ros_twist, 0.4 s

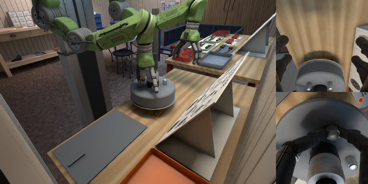R 465 -54 124, -1 0 -100, -81 59 1, 13, tips 18 3 142, 18 32 148, -18 101 130, -18 -101 131. L 530 228 167, -3 -14 -99, 98 -18 0, 110, tips 19 63 147, 18 -63 146, -18 -63 147, -18 63 147. Base. Camera 829 -531 450, -55 64 -53, 78 63 -5

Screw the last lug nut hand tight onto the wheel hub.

right_twist: {linear: {x: 0.007, y: -0.003, z: -0.002}, angular: {x: 0.00, y: 0.00, z: 0.00}}
right_gripper: {position: 0.000}
right_thumb: {thumb_x: 0.000, thumb_y: 0.000, thumb_z: 0.000}
right_index: {index_x: 0.000, index_y: 0.000, index_z: 0.000}
right_middle: {middle_x: 0.000, middle_y: 0.000, middle_z: 0.000}
right_ring: {ring_x: 0.000, ring_y: 0.000, ring_z: 0.000}
left_twist: {linear: {x: 0.000, y: 0.000, z: 0.000}, angular: {x: 0.00, y: 0.00, z: 0.00}}
left_gripper: {position: 0.110}
left_thumb: {thumb_x: 0.000, thumb_y: 0.000, thumb_z: 0.000}
left_index: {index_x: 0.000, index_y: 0.000, index_z: 0.000}
left_middle: {middle_x: 0.000, middle_y: 0.000, middle_z: 0.000}
left_ring: {ring_x: 0.000, ring_y: 0.000, ring_z: 0.000}
cmd_vel: {linear: {x: 0.000, y: 0.000}, angular: {z: 0.000}}
